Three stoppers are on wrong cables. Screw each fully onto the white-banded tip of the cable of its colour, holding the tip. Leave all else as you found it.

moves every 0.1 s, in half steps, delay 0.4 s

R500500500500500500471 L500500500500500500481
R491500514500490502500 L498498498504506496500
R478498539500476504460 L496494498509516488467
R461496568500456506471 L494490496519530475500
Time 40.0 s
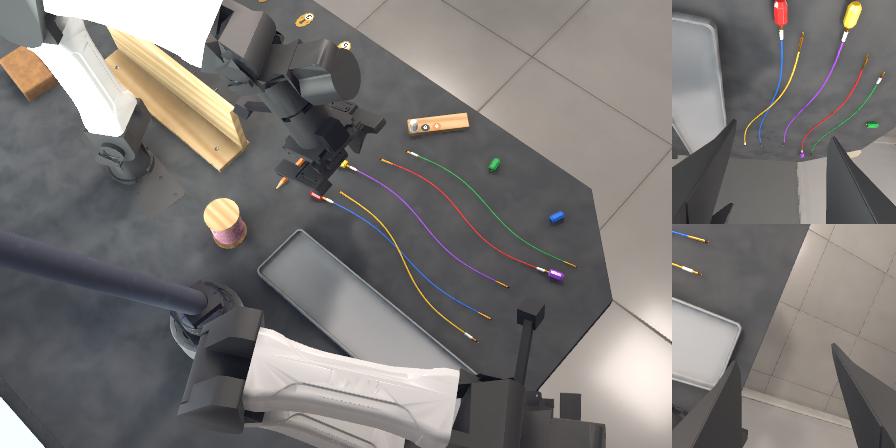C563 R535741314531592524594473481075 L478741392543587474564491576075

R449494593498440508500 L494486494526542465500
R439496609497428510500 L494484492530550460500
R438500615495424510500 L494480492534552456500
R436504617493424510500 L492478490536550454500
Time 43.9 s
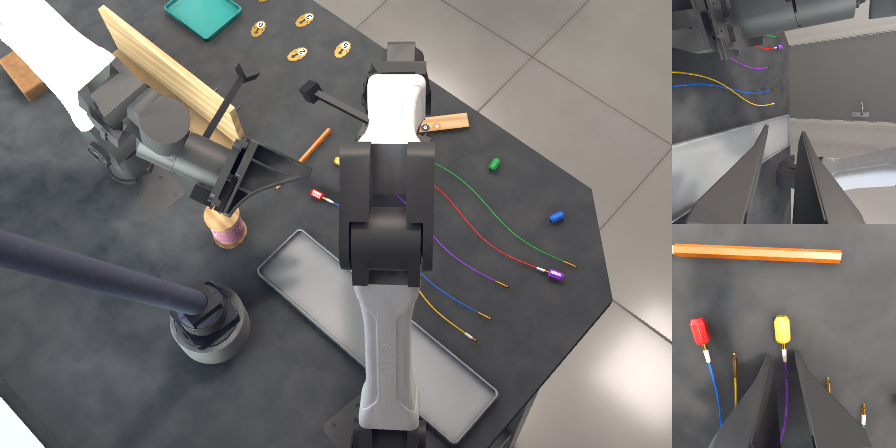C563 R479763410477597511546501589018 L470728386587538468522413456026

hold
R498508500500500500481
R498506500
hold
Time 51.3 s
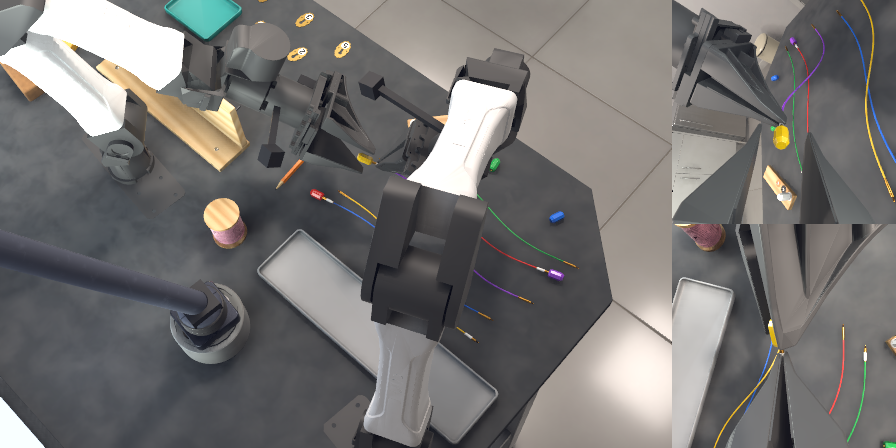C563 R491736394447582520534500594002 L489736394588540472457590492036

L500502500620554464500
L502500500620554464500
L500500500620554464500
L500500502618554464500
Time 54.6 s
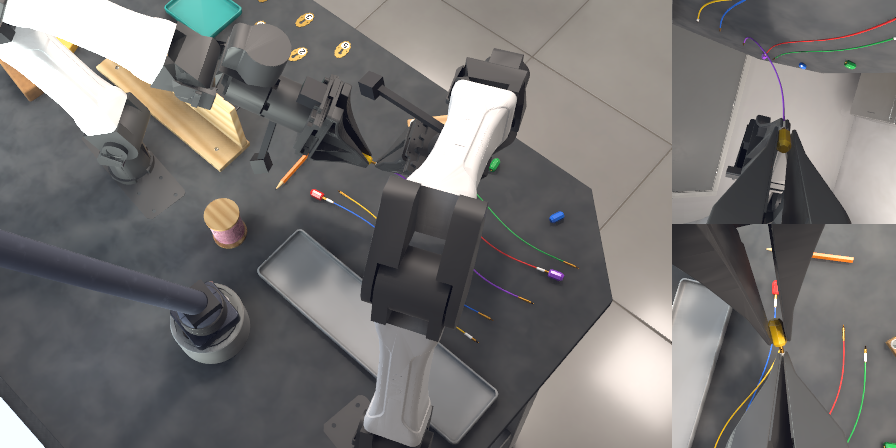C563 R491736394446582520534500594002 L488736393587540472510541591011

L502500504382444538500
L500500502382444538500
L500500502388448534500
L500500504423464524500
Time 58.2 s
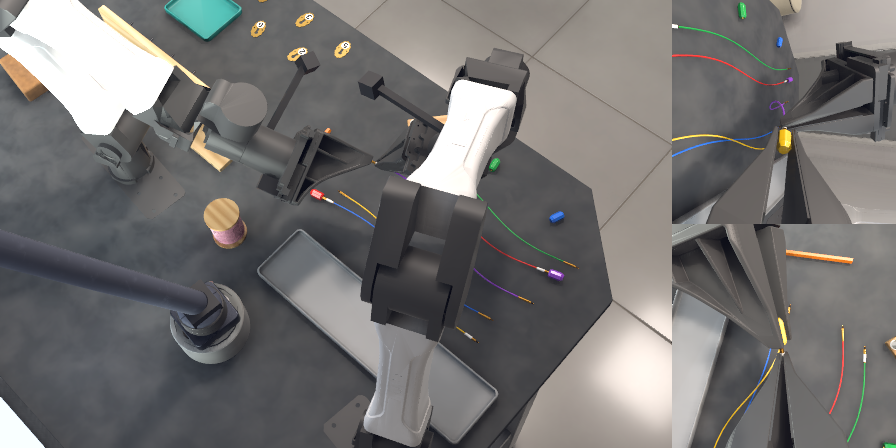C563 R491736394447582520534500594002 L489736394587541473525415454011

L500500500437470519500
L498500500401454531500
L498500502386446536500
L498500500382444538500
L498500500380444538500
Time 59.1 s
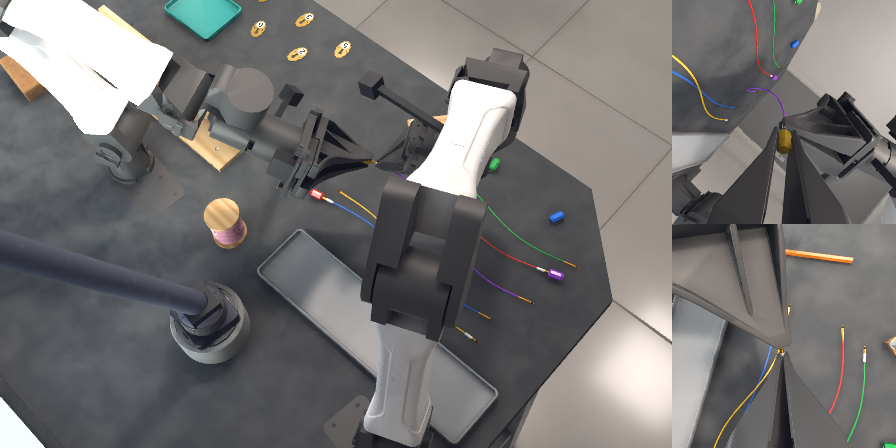C563 R491736394447582520534500594002 L489736394587540472548436559011

L498498500382444540500
L498500502382444540500
L498500502380444538500
L500500502382444538500
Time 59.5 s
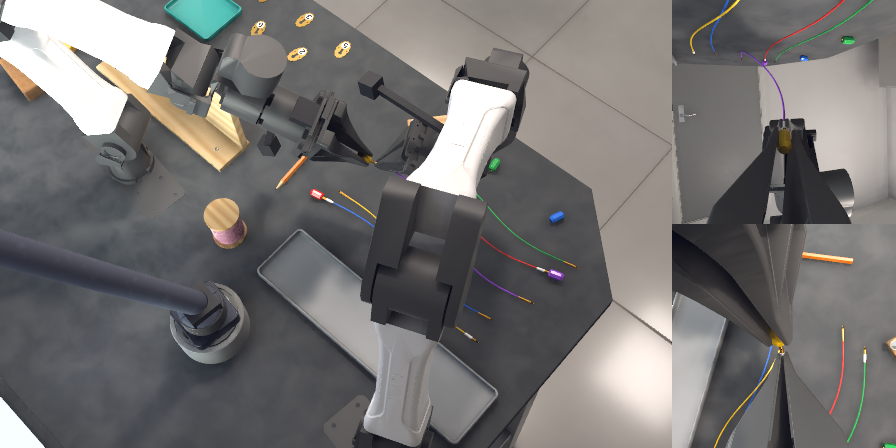C563 R491736394446582520534500594002 L489736393587540472530500595011

L500500502382444538500
L500500502380444538500
L500500502380444538500
L500500502380444538500
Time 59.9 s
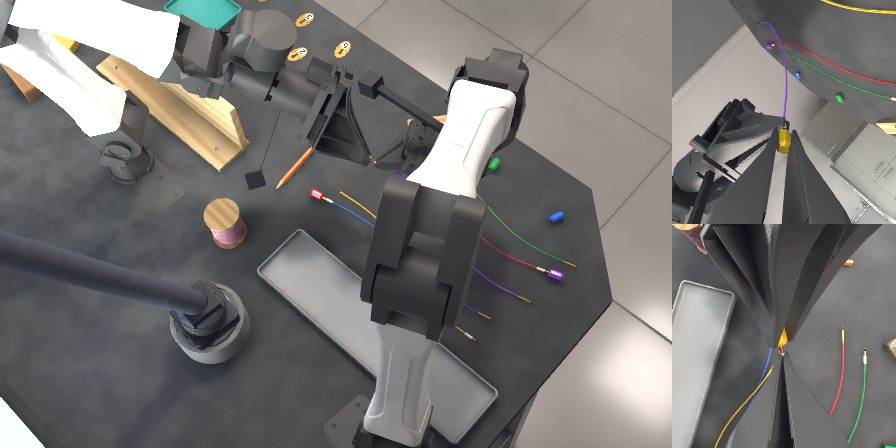C563 R491736394446582520534500594002 L489735393587540472489571569011

L500500500405456529500
L500500502445474517500
hold
hold
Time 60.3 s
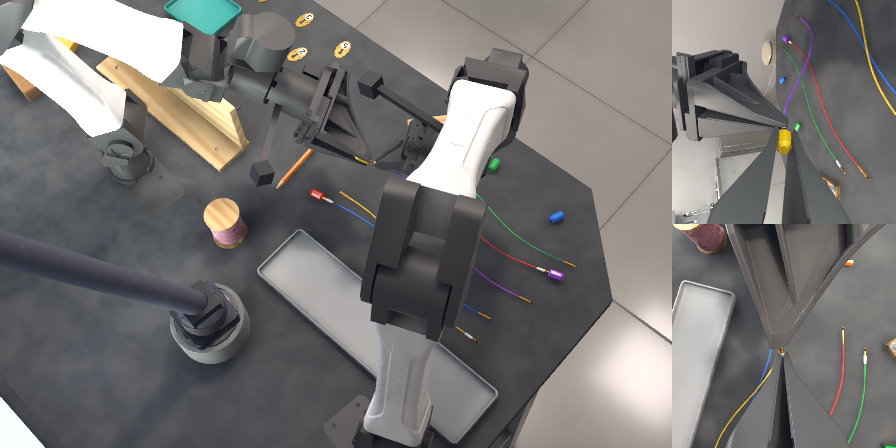C563 R491736394446582520534500594002 L489735394587541473456589492011

L500502500500500500510
L500500500500500500508
L500500500508502498515
L500500500543520486500
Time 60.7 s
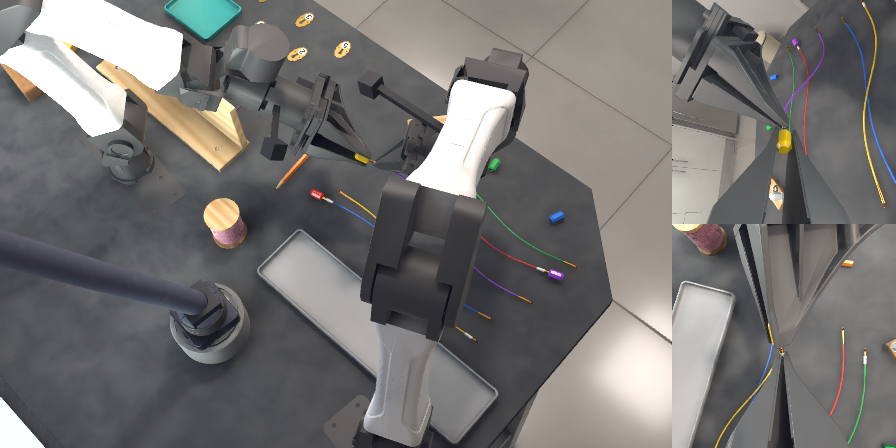C563 R491735394446582520534500594002 L489735394587541472452581466011

L500500500583538474500
L500498498610552466500
L500500500618556464500
L500502502618556464500
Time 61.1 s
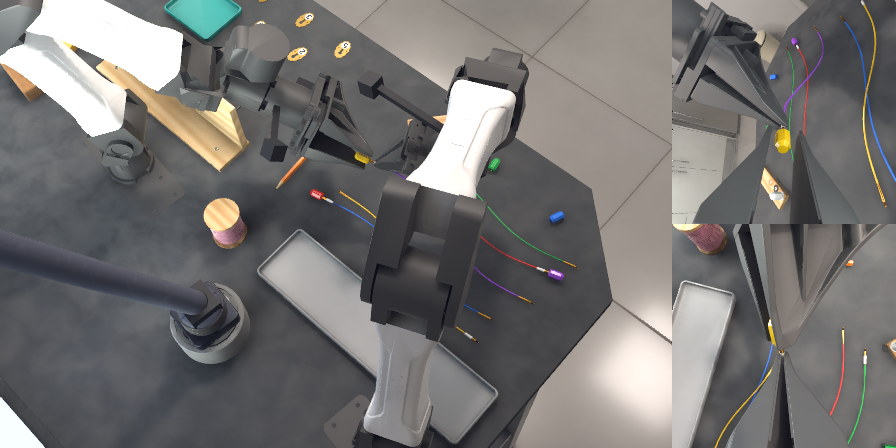C563 R491736394446582520534500594002 L489735394587541473453585475021

L498502500618556464500
L498502500618554464500
L500502500618554464500
L500502502620556464500
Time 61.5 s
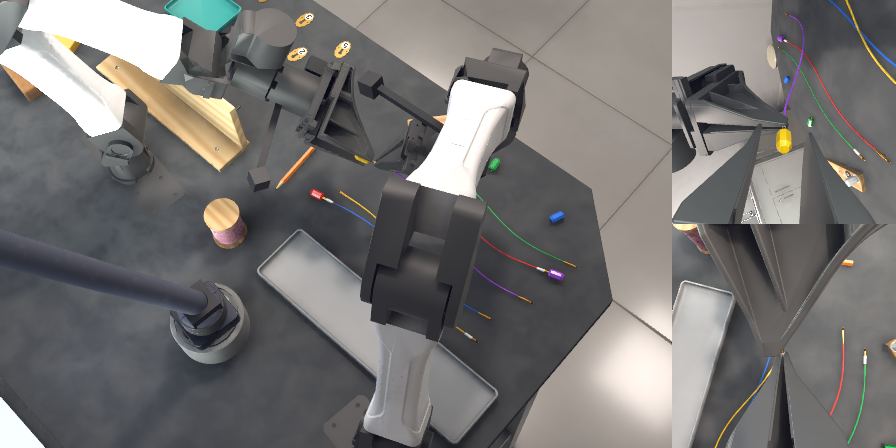C563 R491736394446582520534500594002 L489735394587540472479582553036

L500502502620556462500
L500500502618556464500
L500500504618556462500
L500500504618554462500
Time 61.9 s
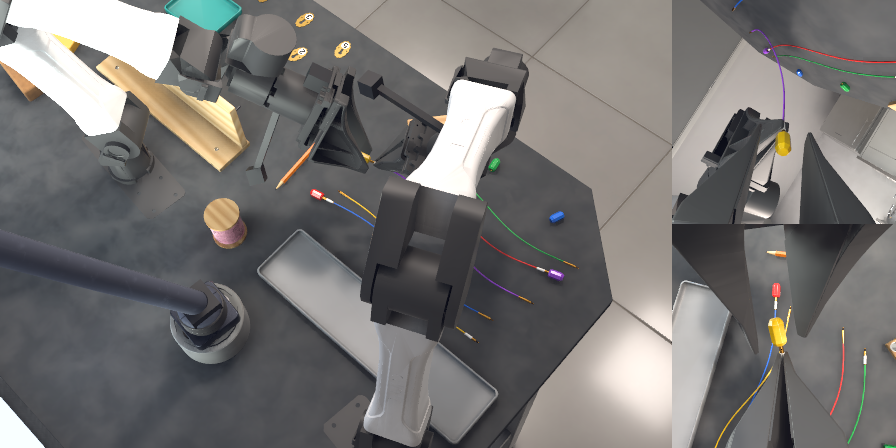C563 R491736394446582520534500594002 L489736393587541472521520596036

L500500502618554462500
L502496502620556462500
L502494502618556462500
L502496502618556460500
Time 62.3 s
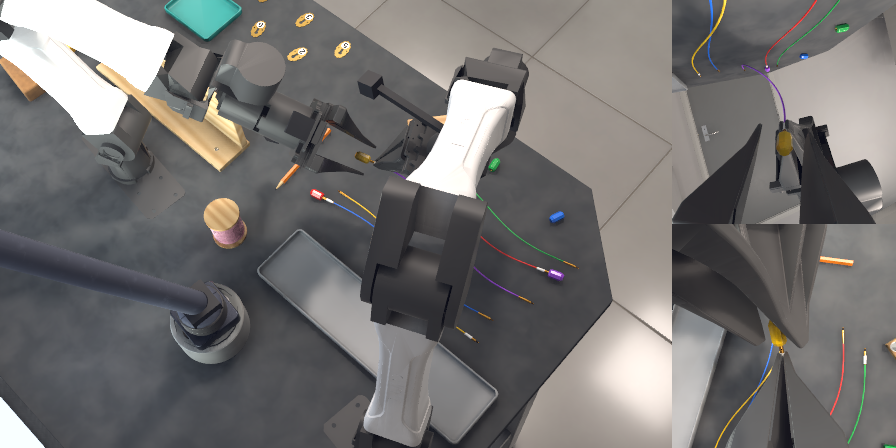C563 R491736394446582520534500594002 L488736394587541472548444568036

L502496500610552462473
L502496500577536474500
hold
hold
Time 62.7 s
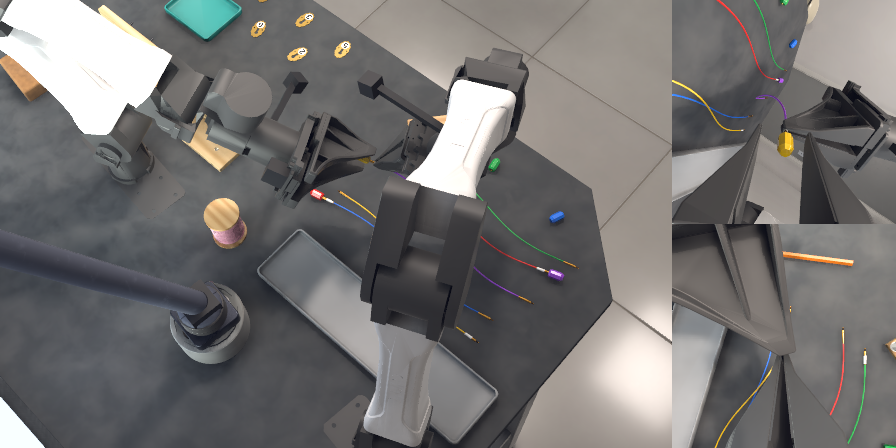C563 R491736394446582520534500594002 L489736394587542472540409490036

L500500500502500498496
hold
L500500500494496502500
L500500502457480514500
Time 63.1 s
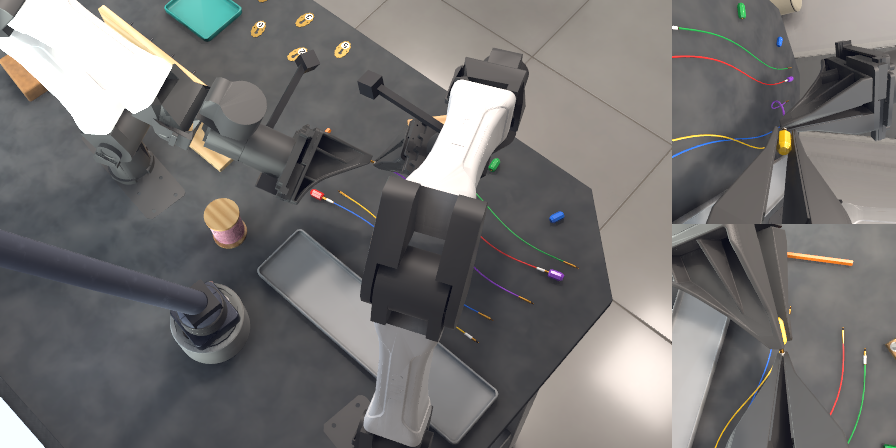C563 R491736394446582520534500594002 L489736394587541472526415455011

L500500502417460526500
L498500502392448533500
L498500500384444536500
L498500498382444538500
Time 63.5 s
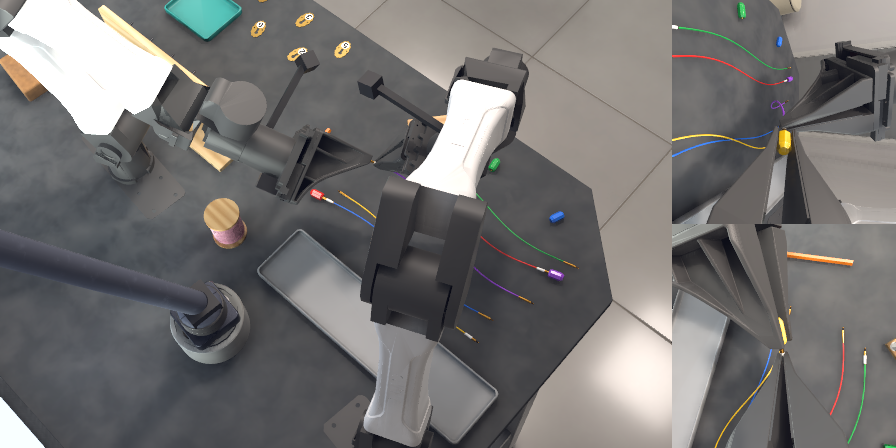C563 R491736394446582520535500594002 L489736394587541472530412464011

L500500500382444538500
L498500500382444540500
L498500500382444538500
L500500500382444538500
